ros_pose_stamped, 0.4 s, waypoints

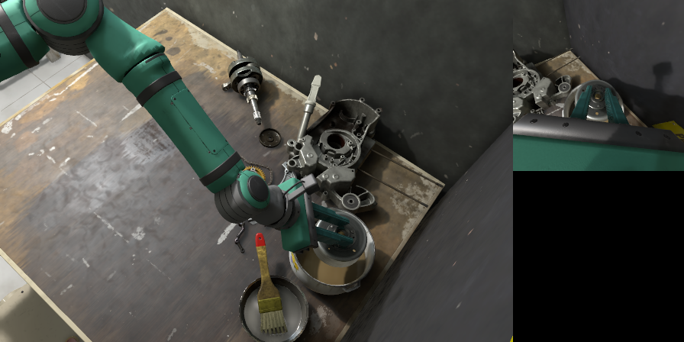R 627 -611 171, 52 -56 -64, -73 -69 0, 32. Camera 235 -655 983, 41 29 -87, 63 -77 4
pose: {position: {x: 0.6272, y: -0.6109, z: 0.1714}, orientation: {x: 0.832, y: -0.359, z: 0.387, w: 0.169}}
gripper: {position: 0.0316}

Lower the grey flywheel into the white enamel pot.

pose: {position: {x: 0.6300, y: -0.6080, z: 0.1245}, orientation: {x: 0.832, y: -0.358, z: 0.389, w: 0.170}}
gripper: {position: 0.0000}
